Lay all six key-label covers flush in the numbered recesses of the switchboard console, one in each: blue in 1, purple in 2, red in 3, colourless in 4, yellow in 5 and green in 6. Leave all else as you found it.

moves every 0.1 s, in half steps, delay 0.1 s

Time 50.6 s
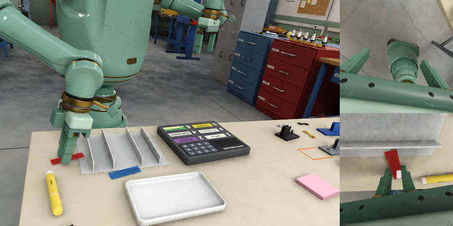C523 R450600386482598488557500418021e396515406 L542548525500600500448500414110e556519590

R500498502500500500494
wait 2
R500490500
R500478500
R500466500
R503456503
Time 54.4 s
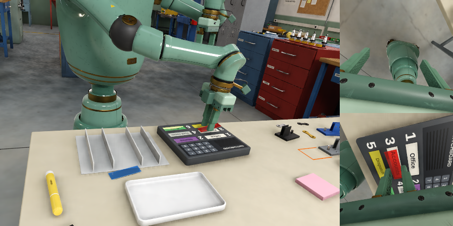C523 R542593438491600503546506412021e475529434 L542548525500600500448500414110e556519590

R498504500
R499504498
R497502497
R497500497498500501500
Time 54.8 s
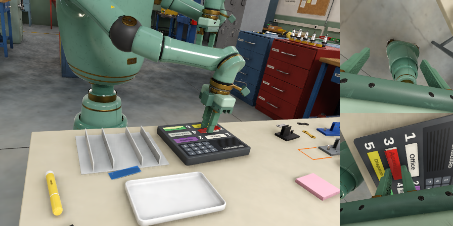C523 R542594438491600503546506412021e475530435 L542548525500600500448500414110e556519590

R497502497493502502500
R497504497489502503500
R498502500491500504500
R498500500495500505510
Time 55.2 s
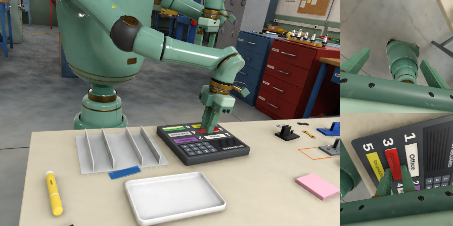C523 R542594438490599497546502411021e476530435 L542548525500600500448500414110e556519590

R498500500498500501508
hold
hold
hold
